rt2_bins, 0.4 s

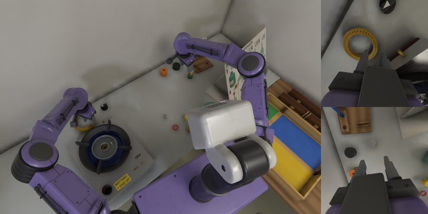R 614 -375 139, 4 -31 -95, -99 -13 1, 52. L 591 213 59, 0 0 -100, -75 -66 0, 34. Base. Camera 48 157 950, 43 -29 -86, -49 -87 5

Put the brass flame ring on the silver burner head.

0 132 108 107 124 128 105 115 128 128 128 128 128 128 163 128 128 128
